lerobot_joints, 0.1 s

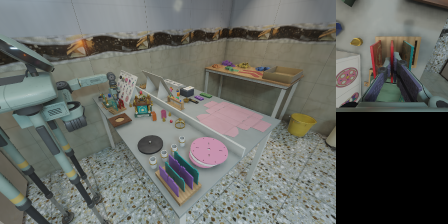R joints -95 108 83 104 71 92 70, 590 313 86, 0 0 -100, -98 -18 0, 4. Torso joints 574. Base. Camera 265 -942 663, 51 70 -51, 79 -61 -4
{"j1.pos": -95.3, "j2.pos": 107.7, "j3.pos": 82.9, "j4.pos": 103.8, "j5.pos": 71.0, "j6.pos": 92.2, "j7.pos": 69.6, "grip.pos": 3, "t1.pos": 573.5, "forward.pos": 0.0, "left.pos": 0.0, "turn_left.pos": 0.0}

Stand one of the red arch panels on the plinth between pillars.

{"j1.pos": -95.2, "j2.pos": 108.4, "j3.pos": 82.0, "j4.pos": 103.1, "j5.pos": 70.1, "j6.pos": 93.1, "j7.pos": 69.9, "grip.pos": 0, "t1.pos": 573.7, "forward.pos": 0.0, "left.pos": -0.1, "turn_left.pos": 0.0}
